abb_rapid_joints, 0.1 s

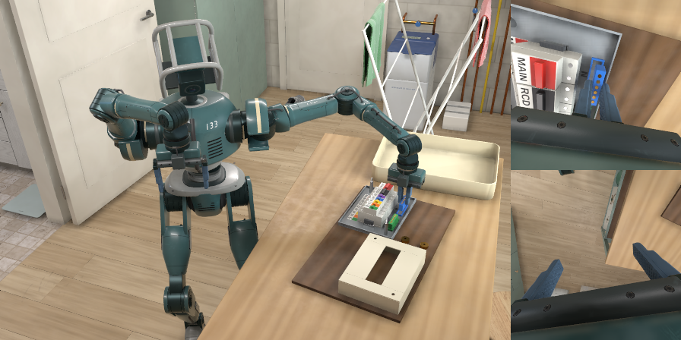R joints 136 1 -118 56 -39 98 -133, 485 -12 347, 0 0 -100, 0 100 0, 110. L joints 64 107 -76 80 99 -80 -61, 247 680 64, 0 1 -100, 57 82 1, 13. Torso joints 350. Base. Camera 1746 150 1173, -85 2 -53, 6 100 -5
T_ROB_R: MoveAbsJ [135.6,1.3,-117.9,56.5,-39.2,97.7,-133.1], vmax, fine, tool0;
T_ROB_R: g_MoveTo 110.0;
T_ROB_L: MoveAbsJ [63.6,106.6,-75.9,80.5,98.9,-79.8,-60.8], vmax, fine, tool0;
T_ROB_L: g_MoveTo 12.6;
Set_torso [349.9];
Set_base [0.0,0.0,0.0];

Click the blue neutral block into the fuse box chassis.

T_ROB_R: MoveAbsJ [135.6,1.4,-117.9,56.6,-39.2,97.6,-133.1], vmax, fine, tool0;
T_ROB_L: MoveAbsJ [63.5,106.9,-76.6,80.8,99.3,-79.3,-60.9], vmax, fine, tool0;
T_ROB_L: g_MoveTo 0.0;
Set_base [0.0,-0.1,0.0];
